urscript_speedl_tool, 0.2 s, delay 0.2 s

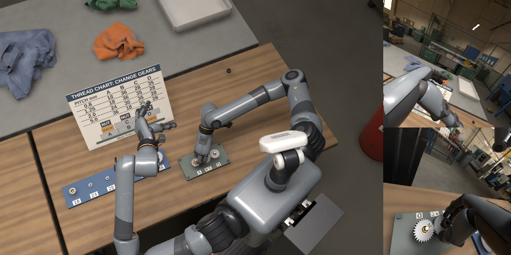R 66 1650 700, 0 100 1, -31 1 -95, 34, tips 16 22 124, 26 72 125, 6 72 124, -13 40 66. L -104 1217 662, 53 46 71, 79 4 -61, 96, tips 17 13 122, 29 -106 123, 6 -107 125, -18 -107 121. Base. Camera 2581, 0 89 45, 100 0 0

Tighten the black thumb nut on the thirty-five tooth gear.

speedl(in_tool([0.000, 0.001, -0.002, -0.01, 0.00, -1.95]), a=5) # right
rq_move(165) # right
set_thumb([0.000, 0.000, 0.000]) # right
set_index([0.000, 0.000, 0.000]) # right
set_middle([0.000, 0.000, 0.000]) # right
set_ring([0.000, 0.000, 0.000]) # right
speedl(in_tool([0.000, 0.000, 0.000, 0.00, 0.00, 0.00]), a=5) # left
rq_move(0) # left
set_thumb([0.000, 0.000, 0.000]) # left
set_index([0.000, 0.000, 0.000]) # left
set_middle([0.000, 0.000, 0.000]) # left
set_ring([0.000, 0.000, 0.000]) # left
set_base([0.000, 0.000, 0.00])
